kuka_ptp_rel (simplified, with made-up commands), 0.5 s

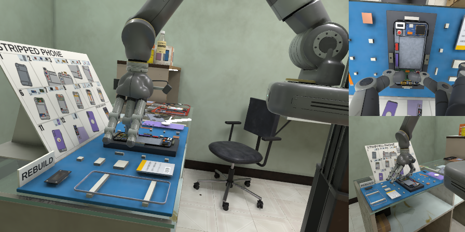R joints -11 36 15 112 -26 39 -79, 519 204 47, 0 0 -100, -26 96 1, 5, tips 0 -15 158, 30 124 157, 0 13 160, -30 123 158. Torso joints 905. Base. Camera 192 749 240, 34 -92 -21, -93 -37 10

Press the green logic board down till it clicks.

PTP_REL {A1 -0.80, A2 2.39, A3 -1.36, A4 -2.79, A5 0.49, A6 0.36, A7 -2.73}
GRIP(3.5)
SET_index({index_x 0.0, index_y 1.5, index_z -1.1})
SET_middle({middle_x 0.0, middle_y -1.0, middle_z 0.3})
SET_ring({ring_x 0.0, ring_y 2.1, ring_z -2.1})
